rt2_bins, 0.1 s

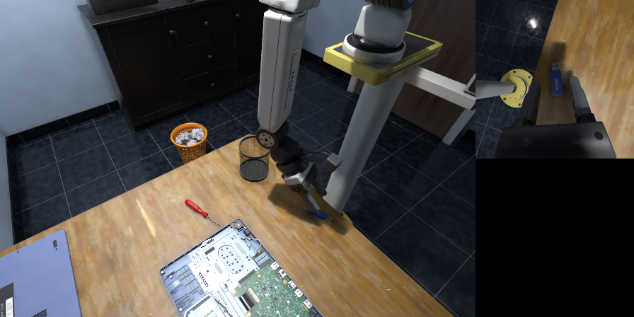R 387 148 57, -26 61 -74, 92 40 1, 38. Camera 722 338 551, -38 -58 -72, -83 56 -2

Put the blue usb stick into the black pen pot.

0 128 128 121 128 128 128 120
